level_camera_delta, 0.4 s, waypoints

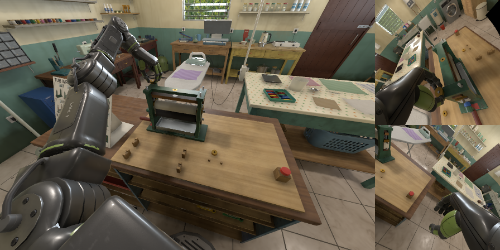R 450 182 36, 0 100 0, 26 0 96, 34, tips 15 22 125, 21 72 125, 4 71 125, -12 72 121, -27 74 109. L -173 245 598, 1 100 0, -100 1 6, 19, tips 16 -31 124, 24 -64 125, 6 -66 125, -10 -43 56, -22 -42 51. Base. Head 30 42. Camera 526, 0 67 74, 100 0 0

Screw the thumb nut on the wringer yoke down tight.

R500500501500500500499t500500500m500500500l500500500 L501501500500503501485t497489496i499505499m500507497r500500500l500500500 B500500500 E501500
